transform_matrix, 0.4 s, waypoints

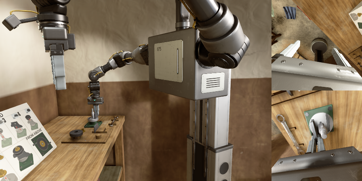R 299 -711 88, -2 -3 -100, 87 -50 0, 7. L 594 219 439, 0 0 -100, 0 -100 0, 110. Base. Camera 621 732 489, -41 -90 -16, -91 42 -4
right matrix: 0.495 0.869 -0.023 0.299 0.868 -0.496 -0.033 -0.711 -0.040 -0.004 -0.999 0.088; gripper: 0.007
left matrix: 1.000 0.000 0.000 0.594 0.000 -1.000 0.000 0.219 0.000 0.000 -1.000 0.439; gripper: 0.110
base: 0.000 0.000 0.000

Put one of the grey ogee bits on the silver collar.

right matrix: 0.496 0.868 0.000 0.299 0.868 -0.496 0.004 -0.708 0.004 -0.002 -1.000 0.086; gripper: 0.000
